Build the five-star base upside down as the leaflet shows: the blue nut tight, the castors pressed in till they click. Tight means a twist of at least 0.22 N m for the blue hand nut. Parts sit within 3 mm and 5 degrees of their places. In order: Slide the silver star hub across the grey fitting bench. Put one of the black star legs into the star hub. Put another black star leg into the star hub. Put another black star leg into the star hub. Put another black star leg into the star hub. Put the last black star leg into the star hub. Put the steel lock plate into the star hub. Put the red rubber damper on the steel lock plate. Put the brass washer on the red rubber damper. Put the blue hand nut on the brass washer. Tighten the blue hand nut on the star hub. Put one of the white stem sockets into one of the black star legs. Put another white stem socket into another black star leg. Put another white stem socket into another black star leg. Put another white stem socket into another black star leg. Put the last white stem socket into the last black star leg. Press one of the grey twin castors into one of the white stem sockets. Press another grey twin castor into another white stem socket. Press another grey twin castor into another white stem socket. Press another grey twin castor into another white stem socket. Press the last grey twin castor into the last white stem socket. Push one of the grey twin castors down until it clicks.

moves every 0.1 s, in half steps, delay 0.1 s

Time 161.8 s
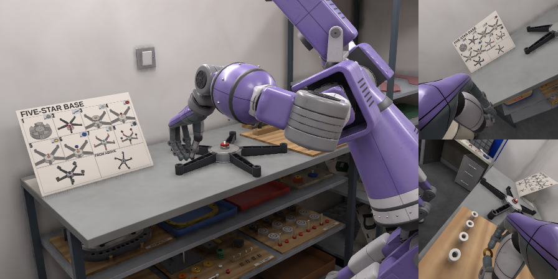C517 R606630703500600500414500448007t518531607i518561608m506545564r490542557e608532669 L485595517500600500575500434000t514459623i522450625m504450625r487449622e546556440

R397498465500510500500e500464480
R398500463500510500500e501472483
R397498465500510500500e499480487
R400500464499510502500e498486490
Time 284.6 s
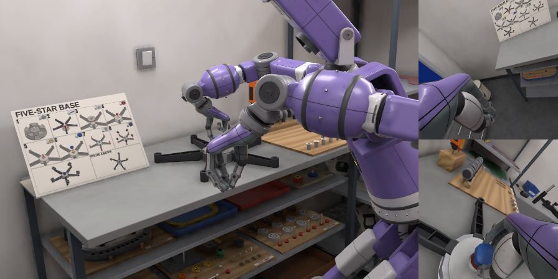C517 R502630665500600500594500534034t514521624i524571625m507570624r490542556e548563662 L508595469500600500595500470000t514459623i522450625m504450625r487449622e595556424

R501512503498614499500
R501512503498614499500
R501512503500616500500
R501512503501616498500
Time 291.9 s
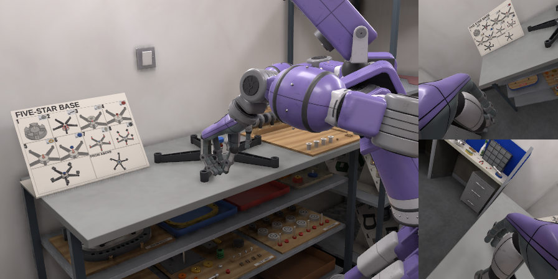C517 R524625619500600500428500431054t515512624i524581625m506581625r490540566e599569674 L505594493500600500586500448000t514459623i522450625m504450625r487449622e580556427

B478503442
B483502456
B489501471
hold
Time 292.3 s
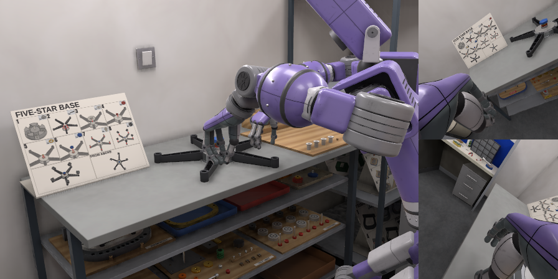C517 R545625630500600500418500443054t515512624i524581625m506581625r490540566e630569671 L507594507500600500577500436000t514459623i522450625m504450625r487449622e570556432

hold
hold
hold
hold
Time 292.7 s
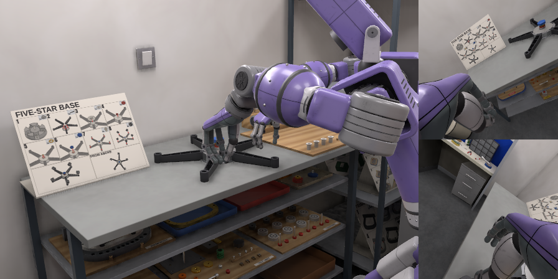C517 R545625630501600500418501443054t515512624i524581625m506581625r490540566e633569671 L506595508500600500576500435000t514459623i522450625m504450625r487449622e568556432

R502510501
R503522503
R503532503
R503536503499500502500
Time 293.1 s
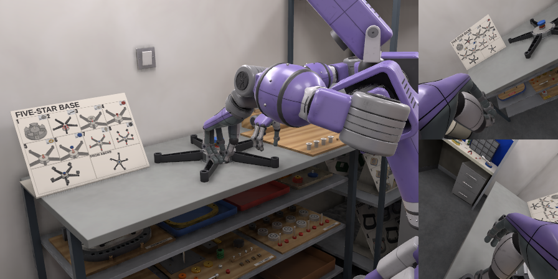C517 R546628631501600500418501443054t515512624i524581625m506581625r490540566e633569671 L506594508500600500576500435000t514459623i522450625m504450625r487449622e568556432

R503538503
R501536503
R500532500
R500526500
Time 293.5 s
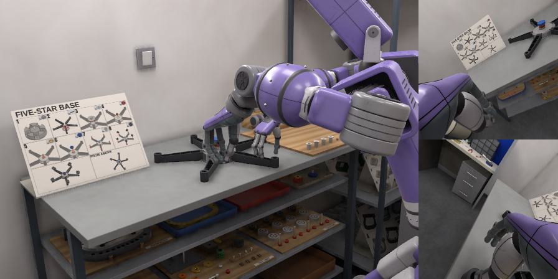C517 R546635631500600500418500443054t515512624i524581625m506581625r490540566e634572671 L506594508500600500576500435000t514459623i522450625m504450625r487449622e568556432

R500520500
R500512500
R503506503
R506502507
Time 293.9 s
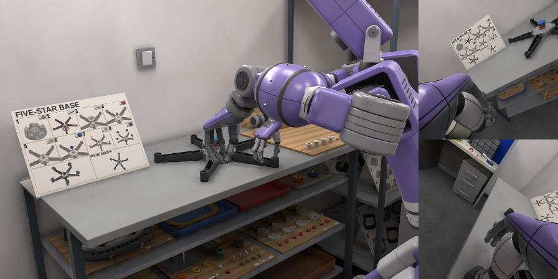C517 R546639631500600500418500443053t515513624i524581625m506581625r490540566e633573671 L506594508500600500576500435000t514459623i522450625m504450625r487449622e568556432

R506500511t500499500
R507500514
R510500517
R513500521
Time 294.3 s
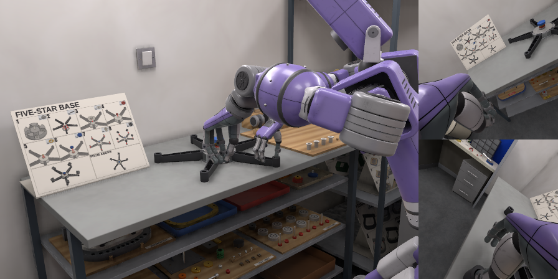C517 R548639633500600500418500443053t515513624i524581625m506581625r490540566e635573671 L506594508500600500576500435000t514459623i522450625m504450625r487449622e568556432

R515500526
R517502531t500497500
R516502533
R517502536t500496500
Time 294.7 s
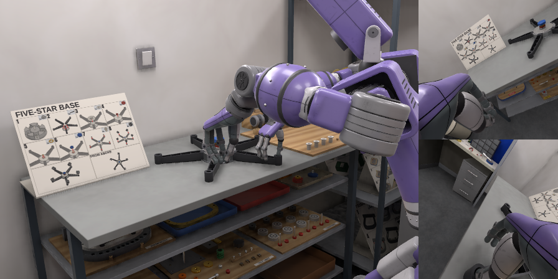C517 R551639639500600500418500443051t515515624i524581625m506581625r490540566e639573670 L506594508500600500576500435000t514459623i522450625m504450625r487449622e568556432

R517500536t500495500
R517500536t499495500
R516502535t499495500
R513502536t499495500
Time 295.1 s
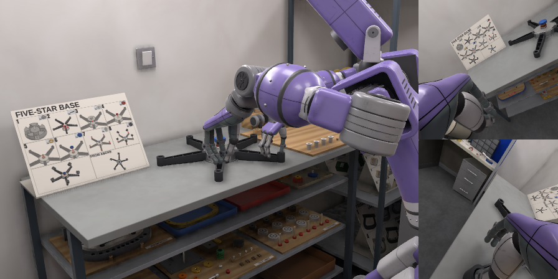C517 R554639646500600500418500443052t515514624i524581625m506581625r490540566e643573670 L506594508500600500576500435000t514459623i522450625m504450625r487449622e568556432

R512500538
R511500540t499495500
R511500540
R510502537
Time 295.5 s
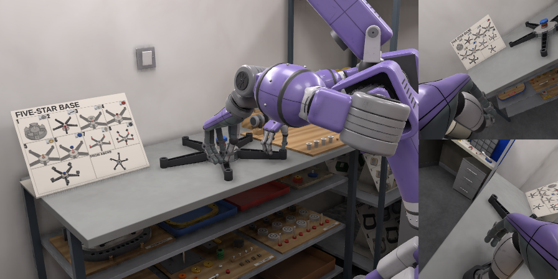C517 R557639654500600500418500443054t515512624i524581625m506581625r490540566e646573670 L506594508500600500576500435000t514459623i522450625m504450625r487449622e568556432

R509502536t499496501
R507502534
R506500531
R505500528
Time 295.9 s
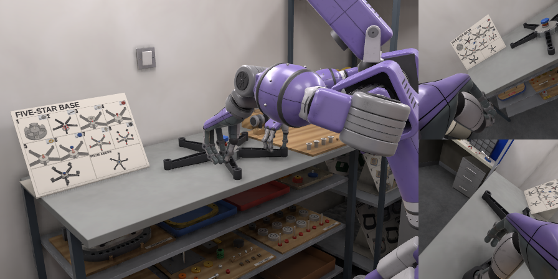C517 R558639661500600500418500443054t515512625i524581625m506581625r490540566e647573669 L506594508500600500576500435000t514459623i522450625m504450625r487449622e568556432

R503500523
R503502519
R503502514t499497499
R502502512
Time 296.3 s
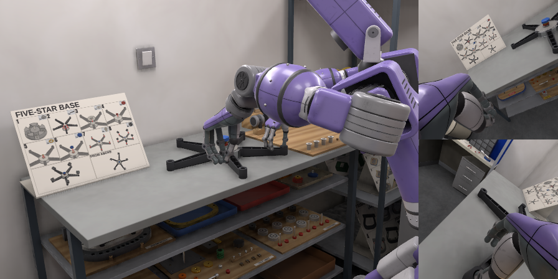C517 R559639665500600500418500443054t515512625i524581625m506581625r490540566e647573669 L506594508500600500576500435000t514459623i522450625m504450625r487449622e568556432

hold
hold
Rt498496500
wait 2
R502500496
R501500492t498497500
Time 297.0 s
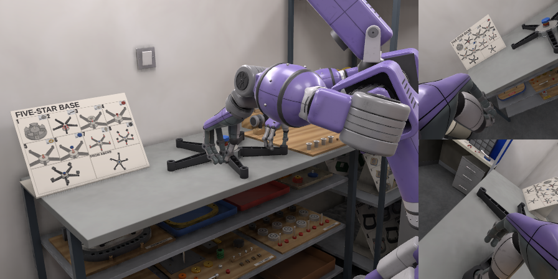C517 R559639666500600500417500443054t516512624i524581625m506581625r490540566e647573670 L506594508500600500576500435000t514459623i522450625m504450625r487449622e568556432

R500500489
R501500487
R501500487t500499500
R501500487t501500500
